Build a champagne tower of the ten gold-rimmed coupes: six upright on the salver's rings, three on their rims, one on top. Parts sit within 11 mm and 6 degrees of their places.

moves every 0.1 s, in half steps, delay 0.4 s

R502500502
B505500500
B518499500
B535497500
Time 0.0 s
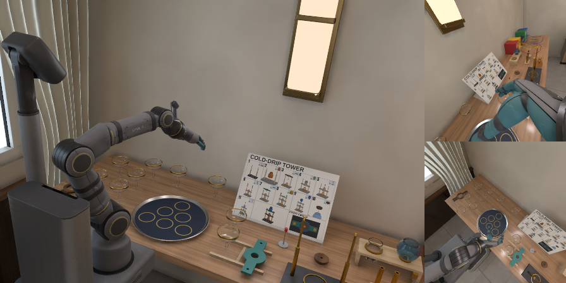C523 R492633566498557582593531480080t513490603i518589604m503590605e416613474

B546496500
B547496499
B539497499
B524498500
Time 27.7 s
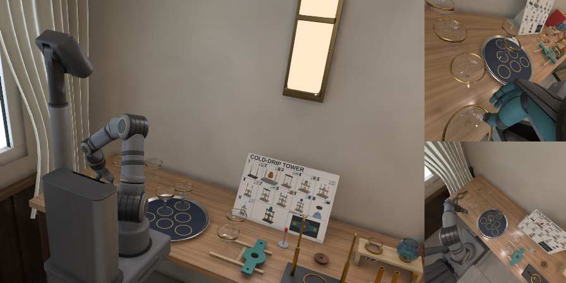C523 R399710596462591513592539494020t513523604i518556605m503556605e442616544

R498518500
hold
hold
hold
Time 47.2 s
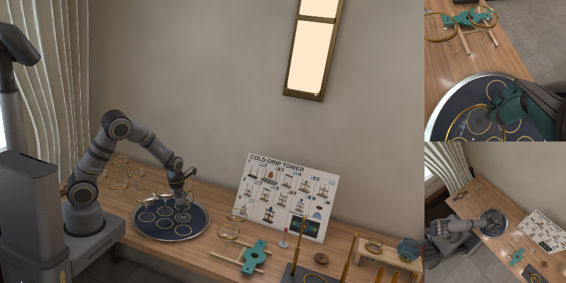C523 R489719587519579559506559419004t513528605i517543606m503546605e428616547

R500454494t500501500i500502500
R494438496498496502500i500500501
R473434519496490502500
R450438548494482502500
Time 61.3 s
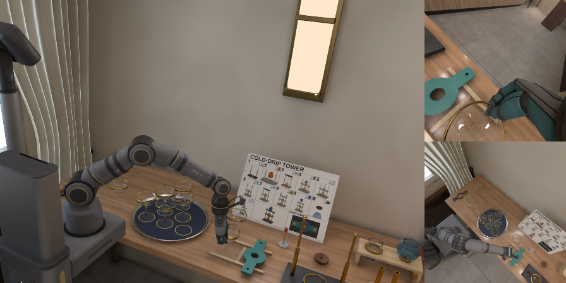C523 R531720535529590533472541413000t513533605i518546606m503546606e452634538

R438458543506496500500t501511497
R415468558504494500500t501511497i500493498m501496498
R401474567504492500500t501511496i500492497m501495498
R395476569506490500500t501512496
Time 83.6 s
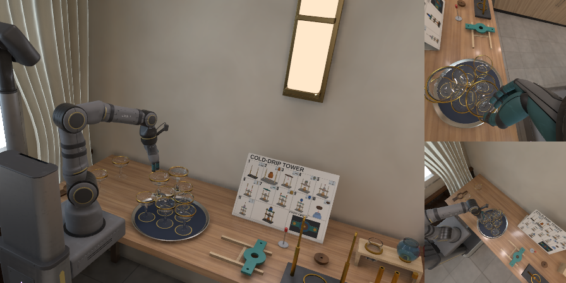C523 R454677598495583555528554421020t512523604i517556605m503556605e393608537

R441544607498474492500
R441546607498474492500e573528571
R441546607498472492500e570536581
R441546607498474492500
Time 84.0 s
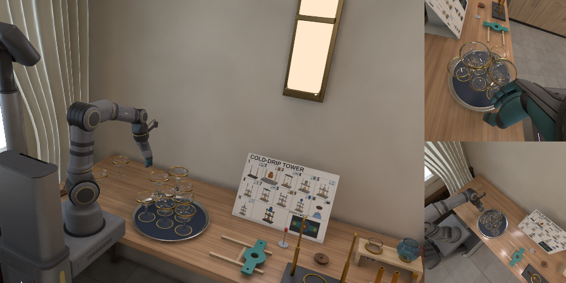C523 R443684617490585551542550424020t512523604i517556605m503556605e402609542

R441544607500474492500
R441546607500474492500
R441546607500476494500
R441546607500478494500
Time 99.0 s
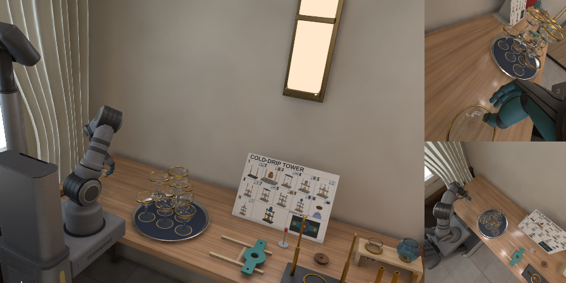C523 R393709637473591533582539459021t512522605i518556605m504556605e416620569

R494536504
R498518502
hold
hold
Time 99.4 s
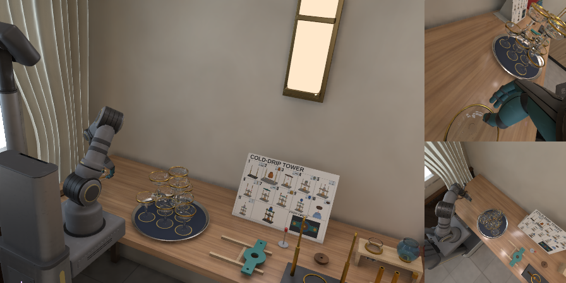C523 R393715637473591532583539460021t512522605i518556605m504556605e416622572

R502500500
hold
Rt500504500i500499500m500497500
Rt500506500i500496500m500495500
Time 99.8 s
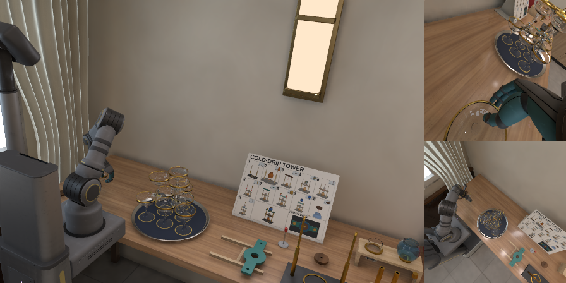C523 R392720637473591532583539460021t512522605i518556605m504556605e416624575

R502498500502500502500
Rt500506500i500496500m500495500
Rt500505500i500496500m500495500
R502500498500500502500t500505500i500496500m500495500
Rt500505500i500496500m500495500
R502500500502498502500t500505500i500496500
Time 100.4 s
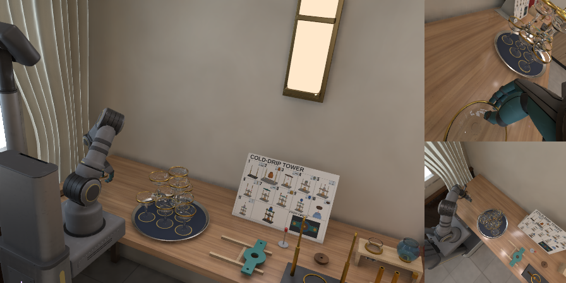C523 R392720637473591532583539460013t512527605i518553605m504552605e416624575

R500500500502498502500t500501499i500496500m500500499
Ri500496500m500501499
R502498500502500504500i500495500
R504488500507498512500t501505499i499499500m500498500
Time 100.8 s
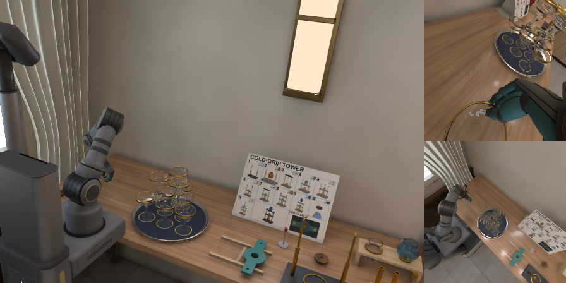C523 R392720637472590533582540460003t512532605i518549605m504547606e416624575

R506474498511498520500t501510497i499497498m500497499
R518452489511502518500t501514496i499495497m500496499e517468443
R533432480507508512500i500493497m500496498
R551416468502514506500
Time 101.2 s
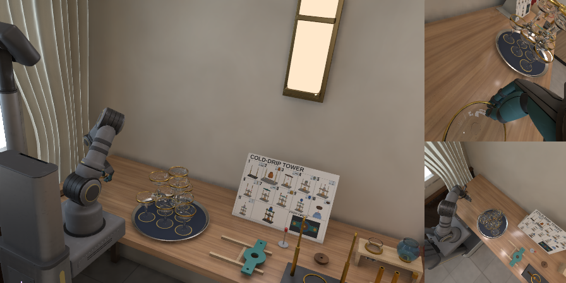C523 R392720637471589534582541461001t512532605i518545606m504547605e416624574

R566408457500520502500t501511496m500495498
R576406452500524502500i499493497
R580408448500526502500
R582414446498530502500
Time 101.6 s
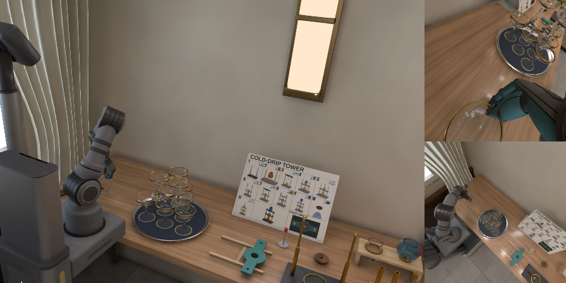C523 R394713636463584539578551463000t512534604i518546605m504546605e419619565

R582418446498530502500
R580418446500532502500
R582418446502532502500
R584422444504534502500
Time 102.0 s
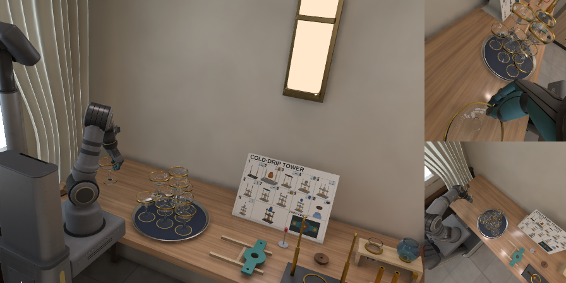C523 R406697628468584544571552453000t512534605i518546605m503546605e409610548

R588428444502534502500
R590430444502534502500
R592432444500534502500
R592434444500534502500
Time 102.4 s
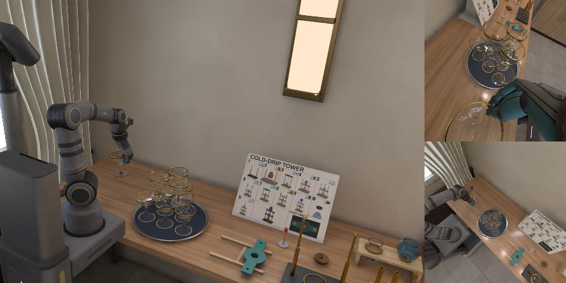C523 R421683619476583550560553440000t512534605i518546605m503546605e385610540

R594438444500534502500
R596448444502532500500
R601462441502530500500
R603478441502528500500
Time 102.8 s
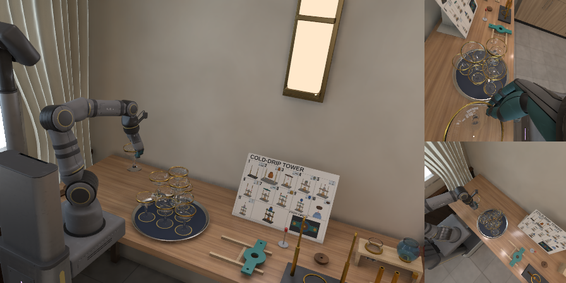C523 R436670609486582555546555430000t512534605i518546605m503546605e381611539

R605490441502526502500
R600498445502524500500
R590500452500520500500
R568500463500514500500
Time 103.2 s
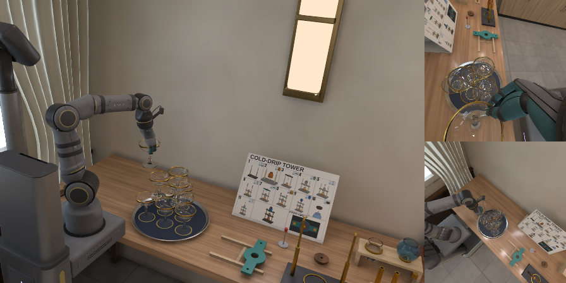C523 R453660600496582557531555423000t512534605i518546605m503546605e386609540

R547500476500508500500
R524500489
R510500496
hold
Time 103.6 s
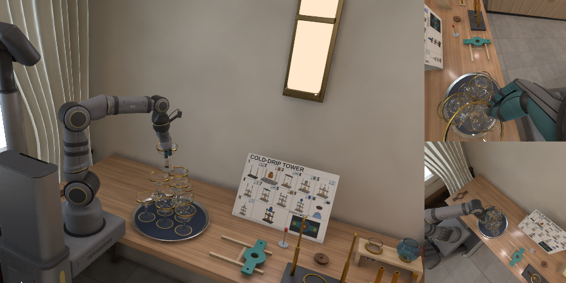C523 R471659590504581558520556420000t512534605i518546605m503546605e396608540

R502498500
hold
hold
R498506502t501511496m500494497
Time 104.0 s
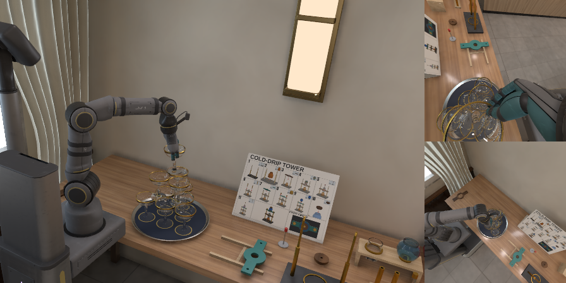C523 R477659587506582558517556419000t512534605i518546605m503546605e400608540

R496514502500500502500
R496524502500500504500
R498530502
R500526502
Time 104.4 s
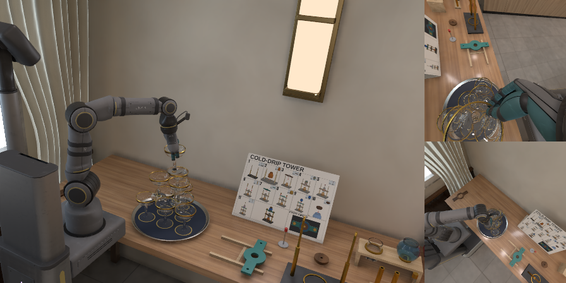C523 R477659587506582558517556419000t512534605i518546605m503546605e400608540

R500518502
R500510500
hold
hold
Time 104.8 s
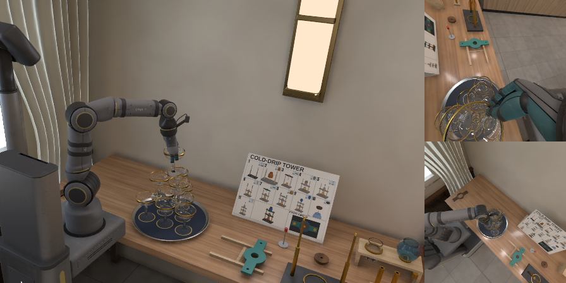C523 R476663587505582558516556419000t512534605i518546605m503546605e400608540

hold
Rt501508497i499495498m501496498
Rt500503499i500498499m500499499
R502500502500498500500t500499500i500501500m500501500
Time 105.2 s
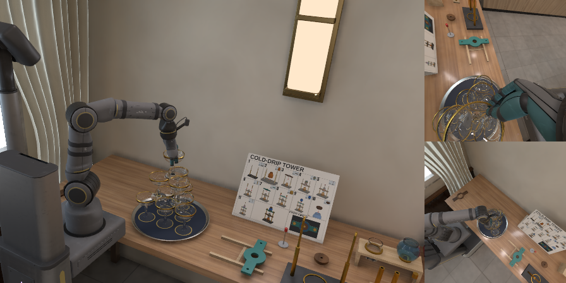C523 R476666587505582557516556419000t512534605i518546605m503546605e401608540

Rt500499500i500501500m500501500
Rt500498500i500502500m500502500
R500500500500498500500t500498500i500502500m500503500
Rt500494500i500506500m500506500
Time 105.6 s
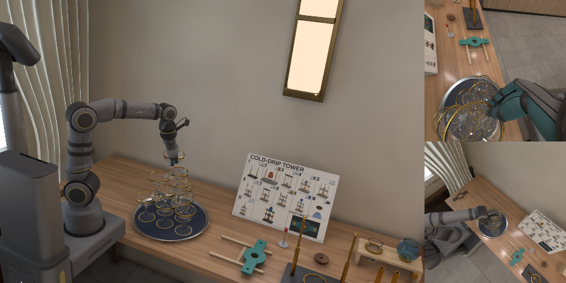C523 R476666587505582557516556419001t512533605i518546605m503546605e401608540

R502498500500498500500t501489500i500511500m500510500
R502490500t501485500i500515500m500513500
R502478496t501483499i500517500m500514500
R502458492t500482499i500518500m500516500
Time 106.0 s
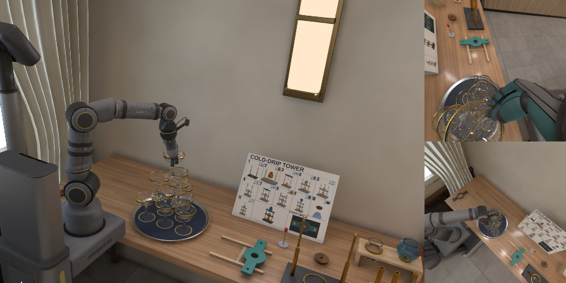C523 R476666587504582558517556419006t512530605i518549605m503549605e401608540

R499442484t500481500i500518500m500518501
R486442465500502500500t500482500i500518499m500521500
R469452445t500484499i500514499m500518500e440504507
R450470424t500490498
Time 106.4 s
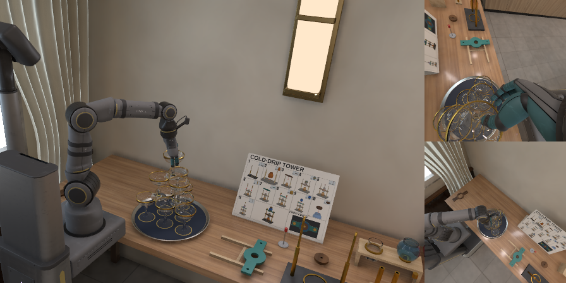C523 R476663586504582558517556419038t513514605i518566605m503564605e400608540

R440486413
R436500405500502502500i500501500
R436506405
R442508413
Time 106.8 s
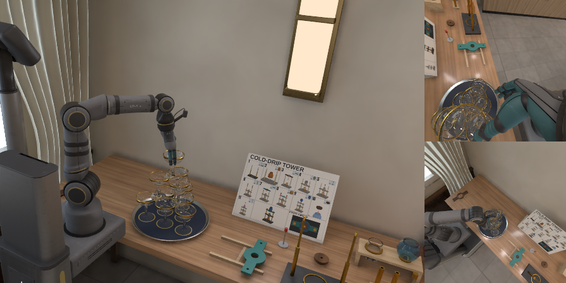C523 R473654580504582558517556419080t513493604i518587605m503587606e395608540

R448506424
R463504444
R476502463
R489502482
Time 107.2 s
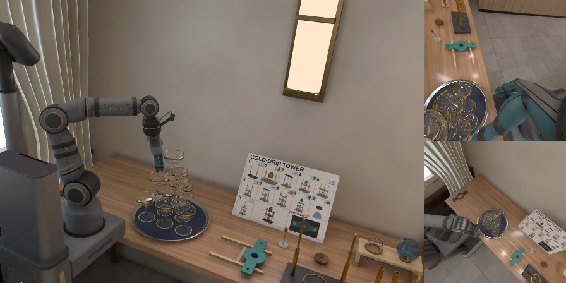C523 R462654563505581558516557419080t513490603i518589604m503590606e379612541

hold
hold
hold
hold
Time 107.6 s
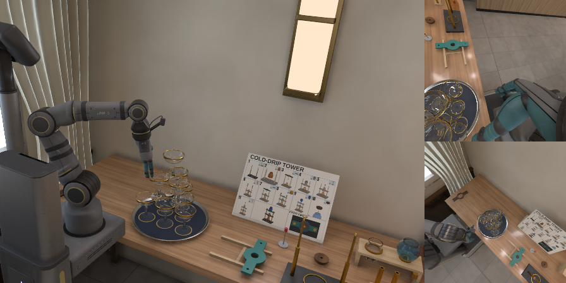C523 R455654553505581558516557419080t513490603i518588604m503590606e370615541

hold
hold
hold
hold
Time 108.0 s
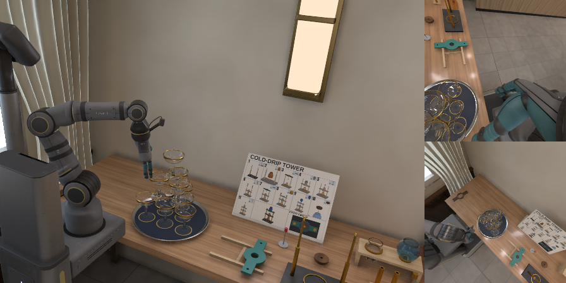C523 R455654553504582558516557419080t513490603i518588605m503590606e369615541

hold
hold
hold
hold
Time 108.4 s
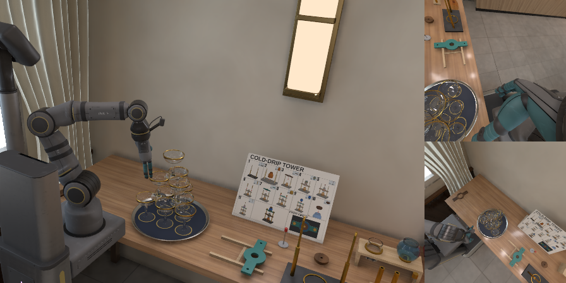C523 R455654553504582558516556419080t513490603i518588605m503590606e369615541

done
